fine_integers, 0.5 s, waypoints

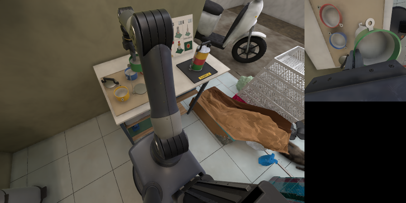R 588 -95 261, 0 -1 -100, -99 -12 0, 4. Base. Camera 1 118 718, 46 -28 -84, -51 -86 0
58825,-9466,26077,23474,-20800,95,392,0,0,0

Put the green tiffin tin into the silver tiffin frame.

58382,-8915,11903,23361,-21073,15,0,-9,-6,1
